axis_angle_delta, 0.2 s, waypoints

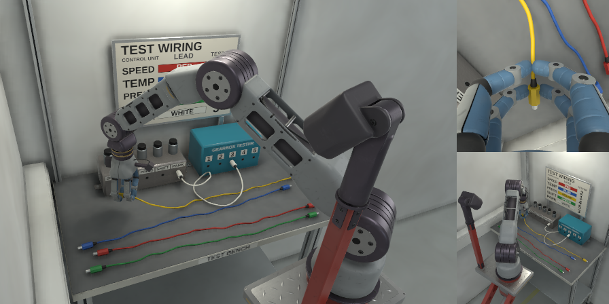R 776 324 93, -2 -3 -100, -78 63 0, 0, tips 18 -7 143, 18 7 143, -18 14 146, -18 -12 145. Base. Camera -124 626 905, 67 -49 -56, -53 -84 10

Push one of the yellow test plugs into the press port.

position: 0.3 -2.3 0.1; rotation: 0.00 0.00 -1.00 16.0; thumb: 0.0 2.3 -1.5; index: 0.0 -3.3 -2.3; middle: 0.0 -4.3 -3.0; ring: 0.0 4.1 -2.8
base: 0.0 0.0 0.0
